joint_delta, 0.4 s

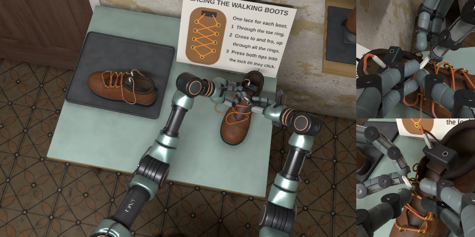R joints 65 -5 54 44 -88 69, 739 -14 916, 32 75 -59, 67 -61 -42, 9, tips 0 -13 145, 12 13 147, -12 13 146. L joints 62 -4 59 42 -86 20, 749 36 918, 40 -72 -57, -91 -26 -32, 0, tips 0 8 146, 12 -4 148, -12 -3 147. Torso joints 490. Base. Camera 133 41 2144, 34 13 -93, 38 -93 1

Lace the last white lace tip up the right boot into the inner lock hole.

R494551437603547290499t500500500i500499500m500499500 L509436562282440673500t500494497i500506497m500505498 B500500500
